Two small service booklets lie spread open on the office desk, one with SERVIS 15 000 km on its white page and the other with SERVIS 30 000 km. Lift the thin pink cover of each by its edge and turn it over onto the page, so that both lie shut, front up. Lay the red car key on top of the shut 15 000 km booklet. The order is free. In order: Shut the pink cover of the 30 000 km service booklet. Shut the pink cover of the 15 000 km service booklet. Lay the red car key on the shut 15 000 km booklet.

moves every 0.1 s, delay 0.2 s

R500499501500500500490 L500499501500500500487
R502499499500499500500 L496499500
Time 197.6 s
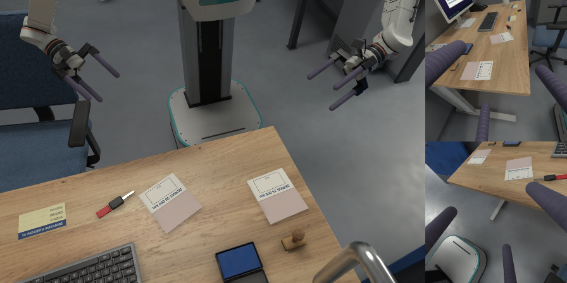C553 R417666425572550452472458414116e427553454 L580656415420533450446495584116e643576525

R505498496500497501479 L491499499500499498474
R510498490500495502500 L480500497501497496500
R516497483500492503490 L468501494501495495487
R521497477500490503500 L458502492502494494500
R525496472500489504489 L451502491502494494487
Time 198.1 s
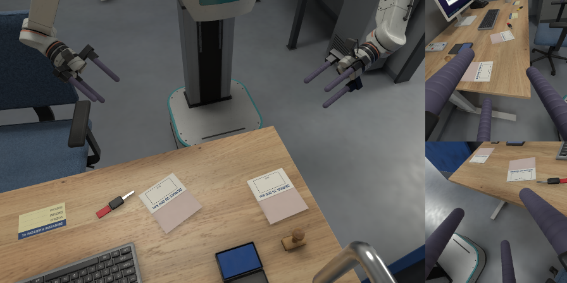C553 R421665421574552458480457412085e432553452 L571656413423537448442496582076e641573523

R527496471500488504500 L448503490502494493500
R528496471500488504490 L448503490502493493487
R525497474500490503500 L452502492501494494500
R521497478500492503500 L460502495501495495500
R518497481499493503500 L465502495501496495500
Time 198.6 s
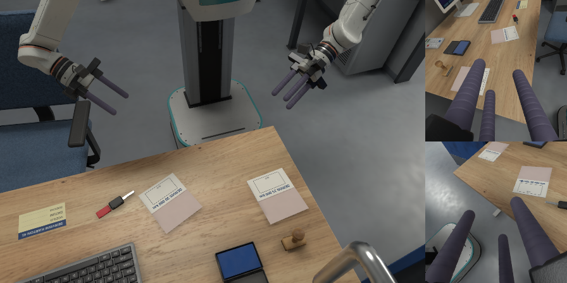C553 R435664405578558475503458409064e448556448 L544658407435548441434501575050e636577512

R520497480499492503490 L463502493501495495487
R524498475500490503500 L455503491501494495500e484528465
R526499472500489503490 L449504489501494494488e471517458
R526499471500489504500 L447504489501494493500
R527499472500489504491 L447505490502493494489
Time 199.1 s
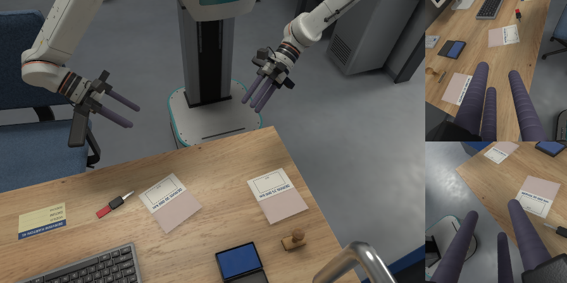C553 R449663390577563491524459412043e457561445 L517661402447557437427507568025e630590496

R527500473500489504500 L449505490501493494500e453510460
R527501473500490504500 L450506489501494493500e453521463
R528502473499490504500 L450508489501494493500e452529466
R529504473499489503500 L449509489501493494500e448534469
R529506473500489503500 L449511488501493494500e443536473
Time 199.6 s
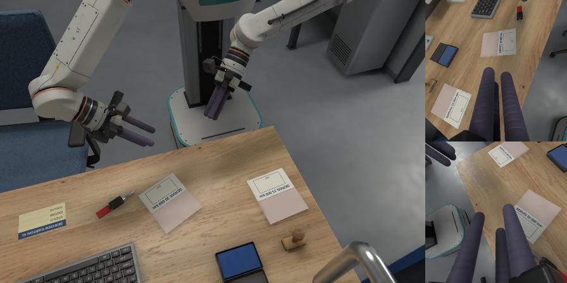C553 R462664375573568506543462418034e465570441 L492665396461565434421514560014e604597475

R527509475500489504500 L451514487502494493500e438531478
R526513478499489504500e509540487 L455516487501494493500e438523485
R524515483499491503500e512545488 L461518488500494494500e444527491
R521518490500492503500e508541491 L471520489500495495500e453527496
R514516495499494502500e501529493 L481519491500497497500
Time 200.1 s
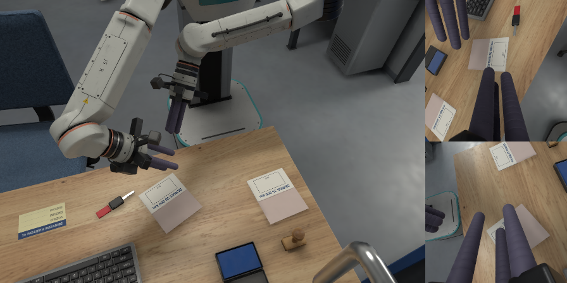C553 R476671362565573521562466429034e469588434 L466673389477571433417521552014e572613465

R508512500e500517496 L490514494
R504506502 L497509497
L500503499500500500500
R501499501500500500500 L501500501
R500499501
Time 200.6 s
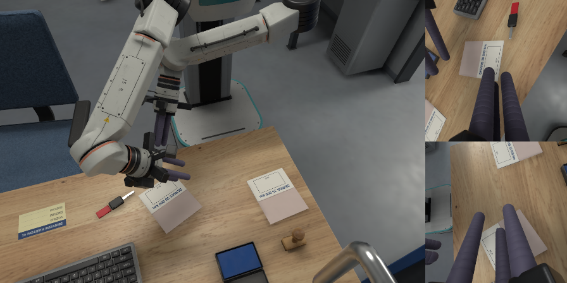C553 R481677360562574524566466433034e471595433 L460681386481572433416523549014e563618465

hold
hold
hold
R501497502 L501497502
R501497503
hold
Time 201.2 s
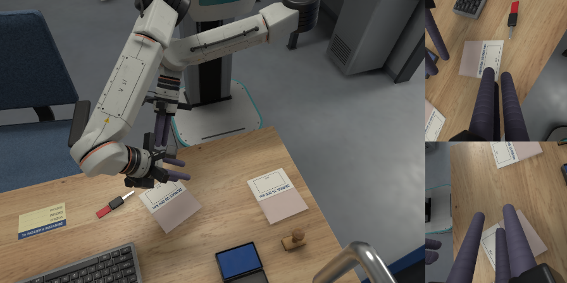C553 R481677360563574525566466433034e471595433 L461680386481572433416523549014e563618465

hold
L501499501
R500501501 L501501501
R500508502e497514498 L501508502e498511500
R501516502e498522498 L501517502e498519500
R501522501e497526498 L500522501e498523500
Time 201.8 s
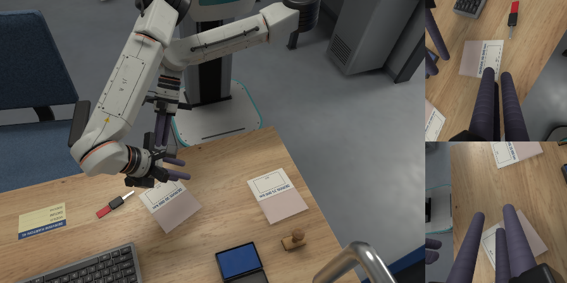C553 R481678360562574524566466433034e471596433 L461682386481572433416523549014e563619465

R501519501e497524498 L500518500e498521500
R500515502e497522499 L501516501e498519500
R501516502e497523499 L501517502e499521500
R501518502e497525498 L501518502e498523500
R500515501e497523499 L500515501e498520500
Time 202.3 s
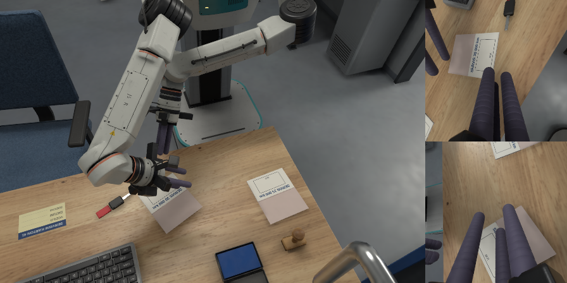C553 R481691361562574524566466433034e471607433 L461695386481572433416523549014e563630465

R500507501e497516499 L501507501e499513500
hold
hold
L500499501
hold
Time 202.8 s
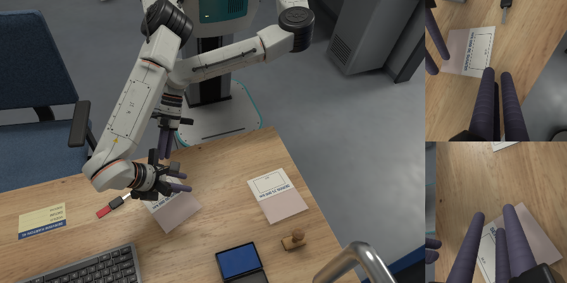C553 R481694361563574524566466433034e471612433 L461697386481572433416523549014e563635464

hold
R501502501 L500500501
R501505501 L500501501
R500511500 L499504501499499500500
R500516500 L498506501
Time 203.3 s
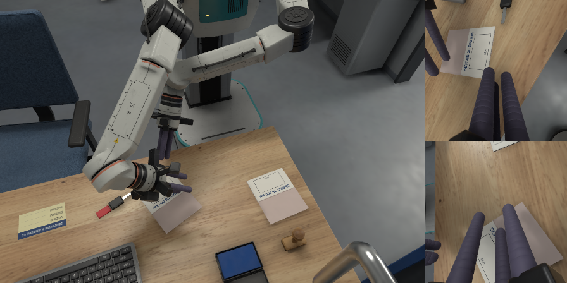C553 R481696360562574525566466433034e471613433 L460698386481572433416523549014e563636465

R500517501 L498507500
R500514501 L499506500
R500509501 L500506501
R500505502 L500507501
R501503505 L500507500
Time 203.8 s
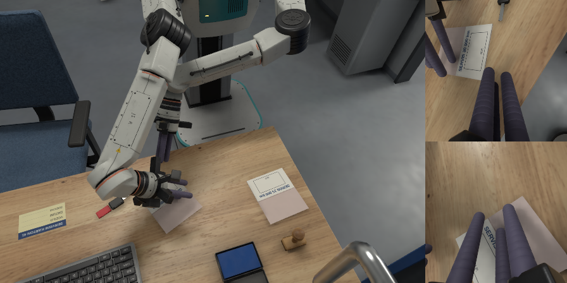C553 R481704360563574525566466433034e469619432 L460702385482572433416524548014e561638465

R502502510 L500507500
R503502518 L500507500
R504503524 L501506500
R504503522 L501503501
R503503518 L501502500
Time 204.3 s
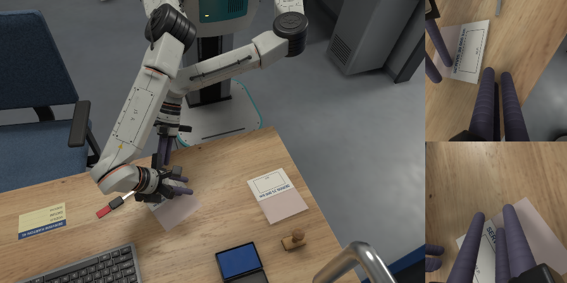C553 R481704365563574523566466433034e475614434 L459706385481572433416524549013e560641465

R502503511 L503502499
R501503504 L504503497
L505502496
L506502495
L506501495
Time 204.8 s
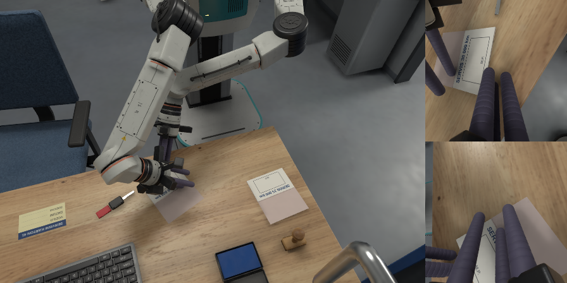C553 R482704369563574524566466433034e477612435 L459706385481572433416524549013e560641465

L505499495
L503495496
L501491499
L502487499
R501501502 L503487498
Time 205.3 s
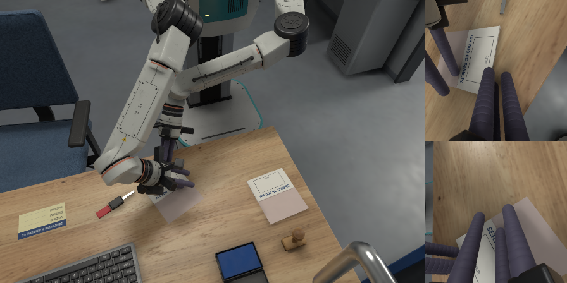C553 R482704369562574524566466433033e477612435 L461705383482572433416524548014e561640465

R500487503 L503489498
R500469503 L503493498
R512467490500502501500
R527480473500504502500 L503499501
R532495468500505501500 L504505499
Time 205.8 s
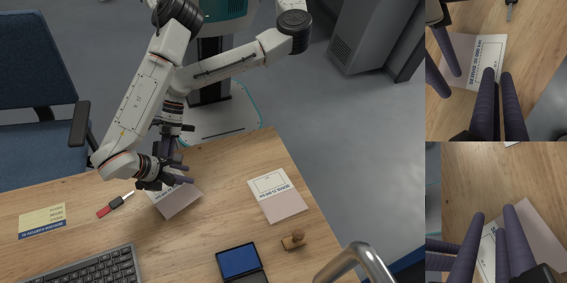C553 R483694367562575523565467432034e479607436 L462701382482572433416524549014e562637465

R528503471499506500500 L505511497
R520508479499507501500 L504511499
R515511487499507501500 L504508501
R510513494499507501500 L503506501
R505514499498507501500 L501504501
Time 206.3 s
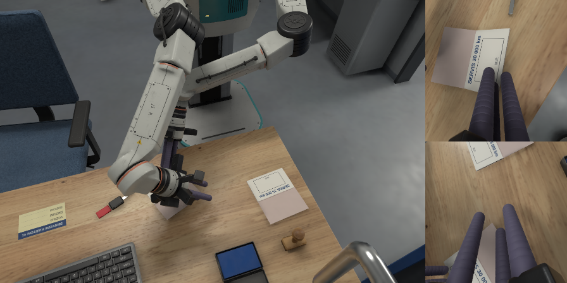C553 R496697353563576517559469425034e479617434 L464705381481572433416524549014e563640465

R502509501499505500500
R501503500
R500500500
hold
hold
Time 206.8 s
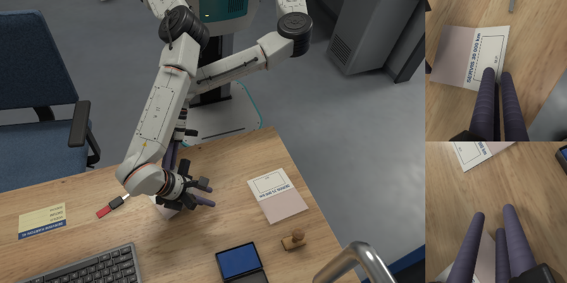C553 R498701353563576512554468422034e481619435 L464706381482571432416524548013e563641465

R499497503
R497495505499500501500
R496495506
R497497505
R497497504
R497494504
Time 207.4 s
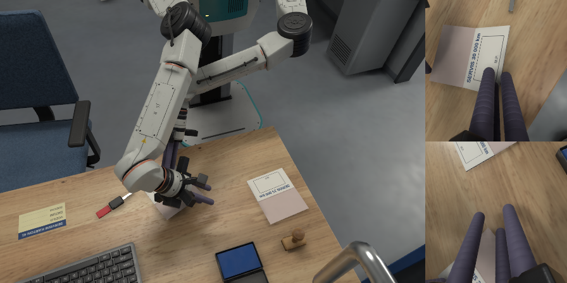C553 R496699354563577511554468422034e483616436 L464706381482571432416524548013e563641465

R496490505e495493499
R494487507e496490500
R489484508500500500500e497490501
R485483510
R476484510
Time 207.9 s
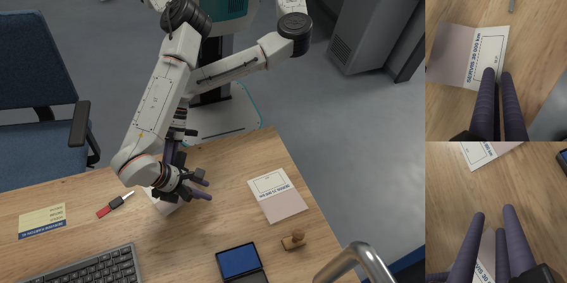C553 R495695356563577511554467422034e483610438 L464706381481571432416524548013e563641465

R468486510
R460490510
R457495510
R459503511
R464507511
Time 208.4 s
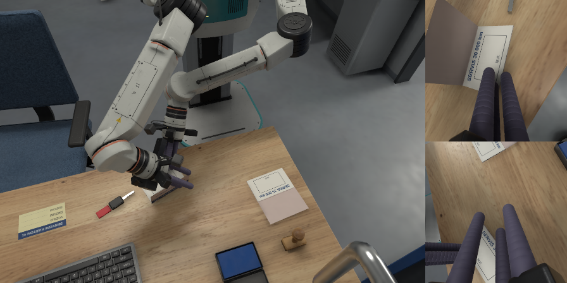C553 R478688361563577511554467422034e476603437 L464706381481571433416524549013e563641465

R474511513 L500499503
R483514514 L499495507
R490516513 L496489516
R493517511 L495483524
R496517508 L509478521
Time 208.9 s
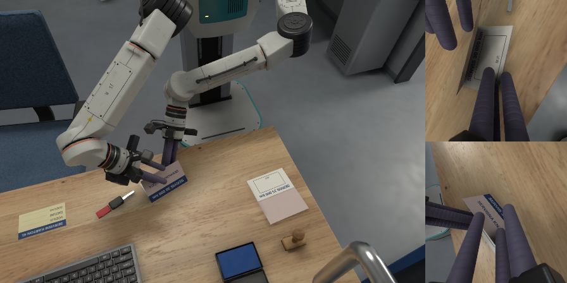C553 R463694367563577511554467422034e471603436 L464705383482572433416524548014e564639465

R498515505 L529476510
R500511502 L540480497502499502500
R500507501 L539488489503499504500
L529493488503500503500
R500501501 L518496493502500502500
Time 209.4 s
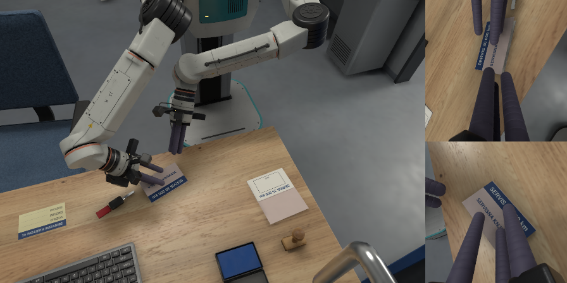C553 R461702370563577512554468422034e471607434 L475695388480572433415521548014e580633466

L509497497
R500499502
L501499501
hold
R501498501
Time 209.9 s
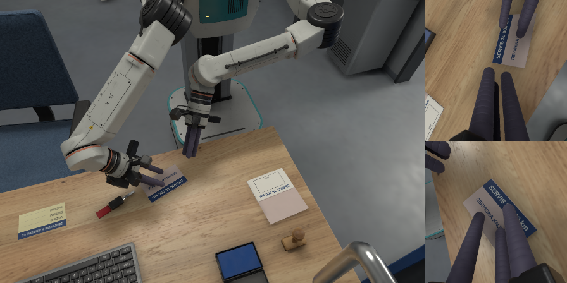C553 R460703370563577512554467422034e471608434 L481693385478573435415518549014e584633467

R503492502 L505498499501500501500
R506485503 L510498497501500502500
R519480506498500500500 L521496492502499504500
R534478510495499500497 L531495487504499506506
R543482512493499500500e535480520 L541495482505499508500
R546487513491499500500 L547496479506499508511e530515512
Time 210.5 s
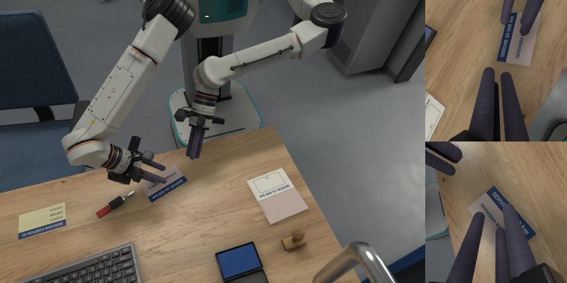C553 R466697371563577510554465423034e479601439 L488693382476574437413513548014e591635469

R547493513490498500493e536486524 L548496477506499509500
R547496513489498500489e526479525 L547497477506499509505
R546497513489498500500e514472524 L548497476506499509500
R545498513489499500500e507472523 L546497478506499509500
R531498509493499500500e497478513 L531498486504499506500
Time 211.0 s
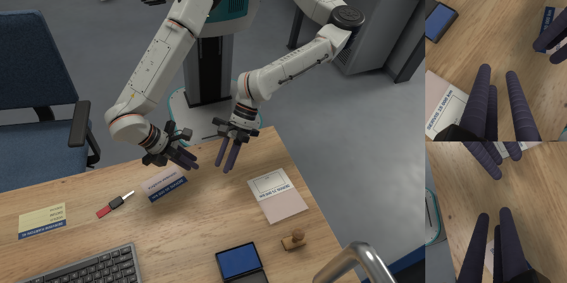C553 R492693378563578497556452432020e495588453 L513691369465576445412494547030e605641475

R512498504e486485501 L512499495
Re479489494
Re478491494
Re478491494
Re478492494
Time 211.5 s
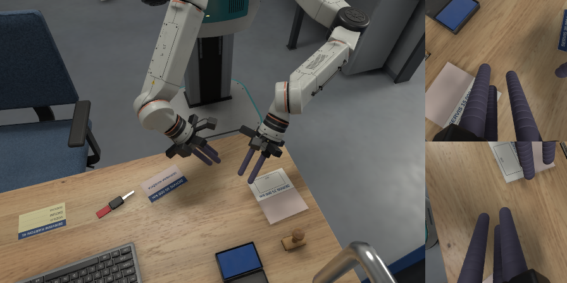C553 R502692380563577491557447437020e488578456 L524691364460576449412485546030e607642476

Re478493495
Re477494495
R504499502499500500495e481494496 L503499500500500501505
R521500506495500500500e498494503 L519499492502500504500
R539502511491499500494e515496510 L536501483505499507500
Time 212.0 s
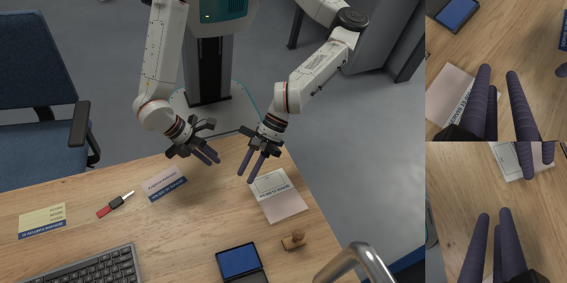C553 R502692380563577491557447437020e476572455 L524691364460576449412485546030e608642476

R548503513489498500500e523498514 L539503482506499509500
R547504513488498500500e521499512 L531504487506499509500
R540506511489499500500e506498505 L518504492504499506500
R533506510490499500500e499500500 L509504496502499504500
R522506507492499500500e502503498
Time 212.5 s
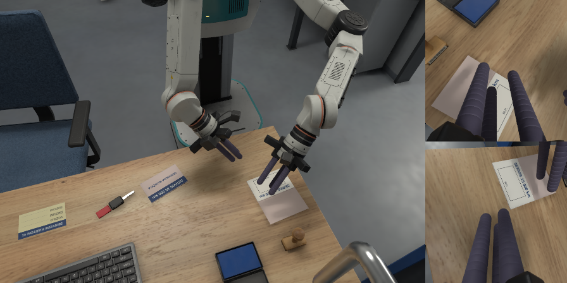C553 R524695386563575479558437449014e483569461 L540693356451575455415469542035e607646476

R513505504495500500500 L501500500500500500500
R506503502498500499500
hold
hold
hold
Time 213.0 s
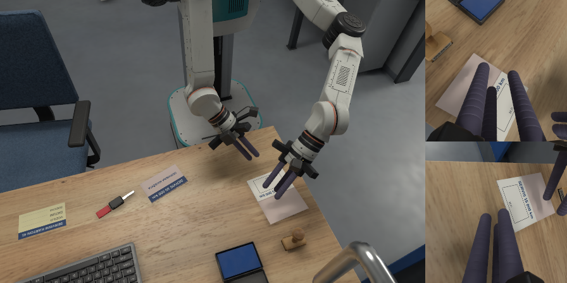C553 R533698388564572472558432456014e484570461 L541694355449574456415467542035e606647476

hold
hold
R499499501
L498498501
R499499501
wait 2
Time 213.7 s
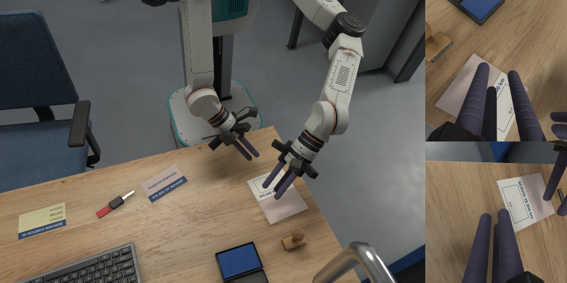C553 R533698388564572472558432456014e484570461 L541694355449574456415467542035e606647476

R500501501 L499503500
R500502501 L498507499
R501504501 L497513497
R501506502 L497517497
R501507502 L498517499
R501507502 L499514500
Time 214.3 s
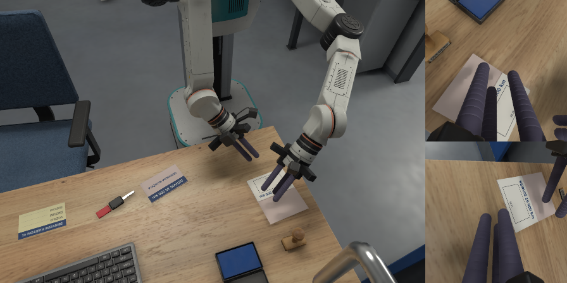C553 R533699388564572472558432456014e484571460 L540698354449574456415467542035e603649475

R501507501 L499508500500500500500
R501507501 L500505502
R500507500 L499503506
R500507500 L497503511
R500506500 L495503517
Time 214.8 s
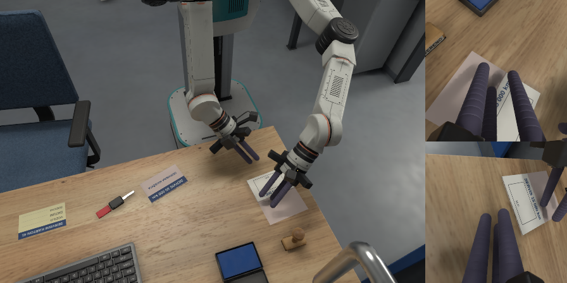C553 R533704388564572472558432456014e485574457 L540704353449574456415467542034e603651475

R500505500 L493503521
R500503501 L494503520
R500502501 L495503516
R501502498
R502502496 L499503502
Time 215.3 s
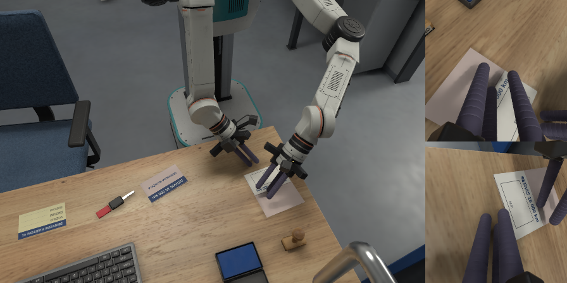C553 R534706388564572472558431456014e486576456 L537703361450574456415467542034e610652479

R502502495
R503502496
R503500496
R503498497
R502494498
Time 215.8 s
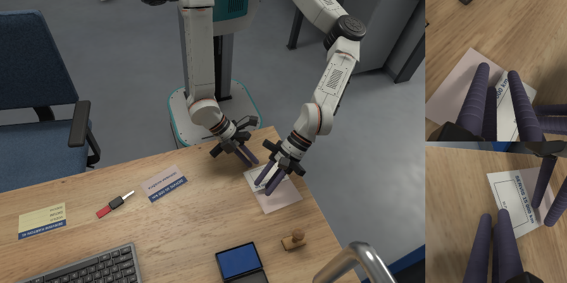C553 R534706387563572472558432456014e486577455 L537703362449574456415467542034e610652479

R501490499
R501487498
R501487498 L499500501
R501489497 L499483503
R501493498 L500467501500499500500
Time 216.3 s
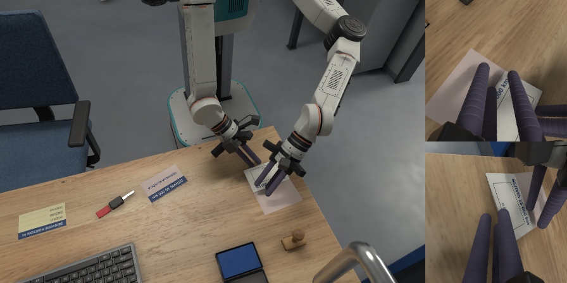C553 R535702385564572472558432456014e485574457 L537703362449574456415467542034e610652479

R501497499 L507469484500496500500
R500500499 L513484466501493500500
R499506497 L514497460501491499500
R499510496 L513503464500491499500
R499510496 L510507473500490499500
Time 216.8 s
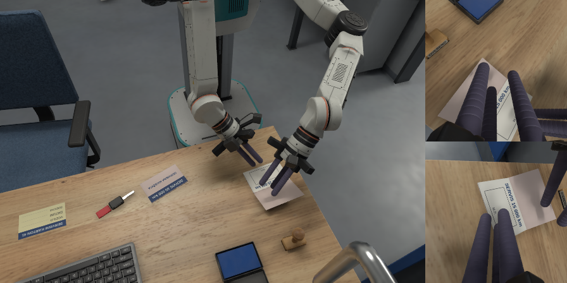C553 R535702383564572472558432456014e485575457 L541693350454575453412466533035e602645474

R500508497 L508510481500489499500
R500506500 L504512489500489498500
R500504501 L502513494500489498500
L500509498500493499500
L500504501500497500500
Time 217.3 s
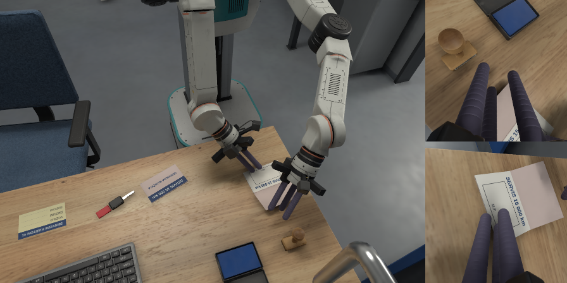C553 R535706382564572472558431456014e485578454 L545699340463576447407467517035e592645470

hold
hold
L498496503
L497493506
L497494507
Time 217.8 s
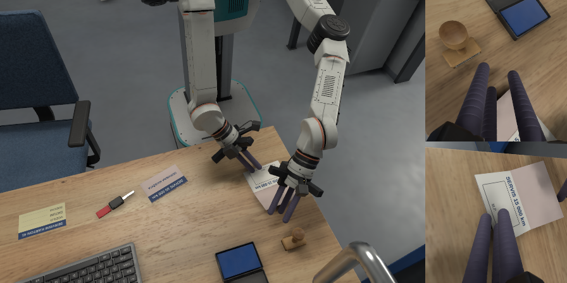C553 R535706382564572472558431456014e485578454 L545701340466577445406468513035e592645470

L498496506
L498495505
L498493505500501499500
L498491507
L498488509
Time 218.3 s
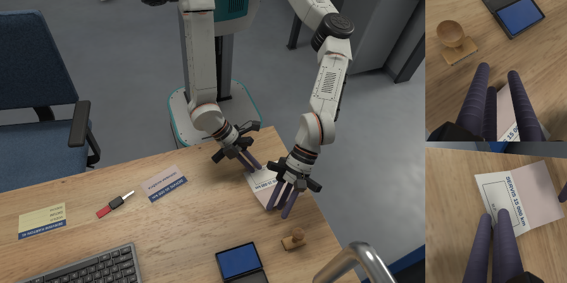C553 R535706382564572472558431456014e485578454 L544698342466576445406468513034e596644471

L499486514
L500484519500501501500
L504485527500503500500
R500502500 L507488534501504500500
L510492540501505500500e536504523
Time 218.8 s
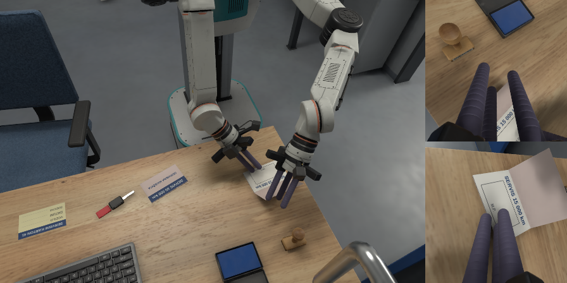C553 R535706382564572472558431456014e485578454 L544690351465576445406469516035e607640475

L511498544501505500500e536506525
L510504543501505501500
R499501501 L506508538501505501500
R498498504 L500513529
R495494507 L495515520
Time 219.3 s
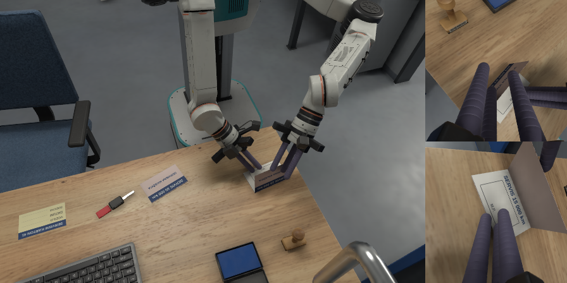C553 R535706382564572472558431456014e485578454 L548689371461576448408468522035e626642489

R491491510 L493517514
R488489513 L494517512
R483488515 L497517509
R479486515 L499515505
R478488510 L498511503
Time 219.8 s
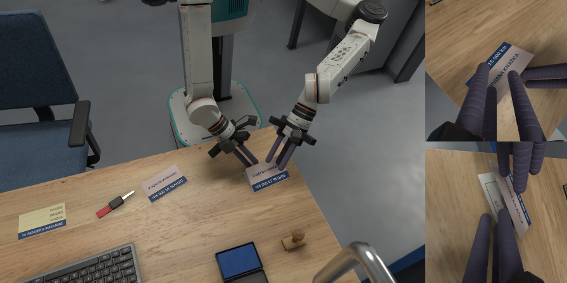C553 R531702386564572472558431456014e483572458 L546699380460577450408468524035e629647492

R479491504500501500500 L498507501
R484494501 L499503500
R491495501 L500501501
R496497500
hold
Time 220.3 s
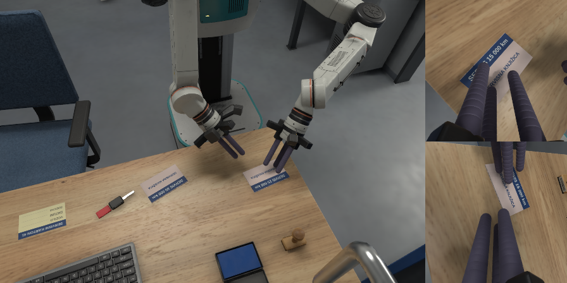C553 R521697390563572471558431456014e477567460 L546703380460577450408468524034e628648493

hold
hold
R496498500500501500500 L501491502
R492497499500503500500 L503481505
R486495497500506500500 L509470512
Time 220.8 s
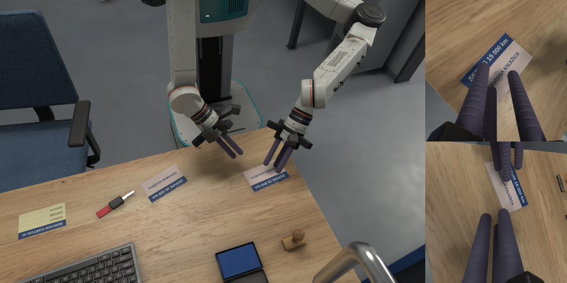C553 R520697389563572471558432455014e477567460 L546702381460577450408468524035e629648493

R479494495500508501500 L516464519499500500523
R474494492500513501500 L521462525
R471494488500517502500 L524466529500500500540
R470495487500519502500 L526469530501501500540e522489529
R469495486500519502500 L527470531501501500540e520491530
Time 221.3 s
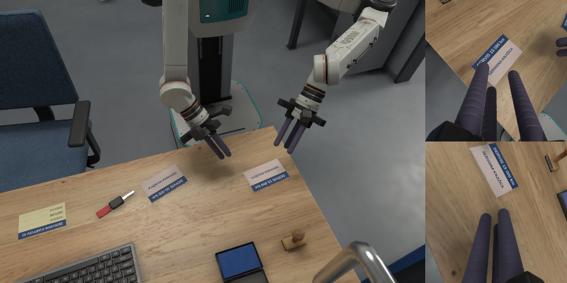C553 R508694385555573460549433444014e477564463 L556685391460576448408468524056e639639503

R468496486500519501500 L527472533501500500527
R468496486500519501505e506500504 L528474533501500500524
R468497487500520502500e501500503 L528476534
R468496486500520502509e497499501 L528477534
R468497486500519502500e502501499 L527481532
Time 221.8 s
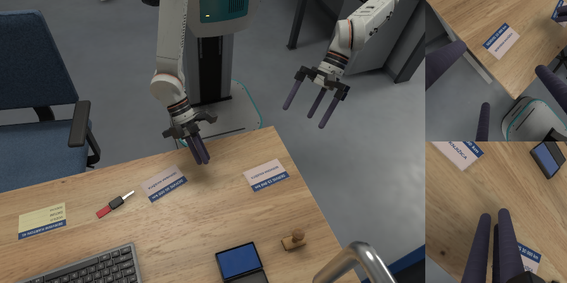C553 R491693377535574443527434430019e479562466 L571670409460576449408468524116e650634523

R468498486500519502505e509504500 L523486527
R469498486500519502500e507504499 L516494519
R469498486500519502505e506505497 L509500512
R467498486500520502500e505506496 L503500505
R467498487500519502504e509508495 L500499502
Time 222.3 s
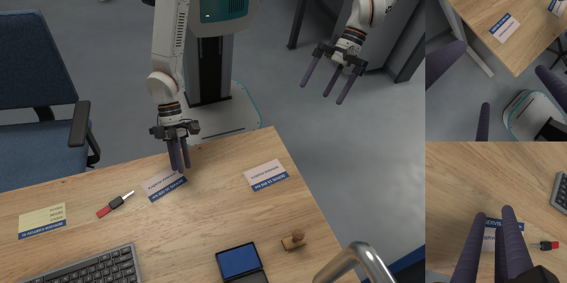C553 R474691369511576435502435424034e480563466 L582665421460576449408468524116e655632538

R468499488501519501500e513511495
R469498487500519502505e515513494
R468499488500519502500
R468499488500520502503 L499499500
R468500488500520502500
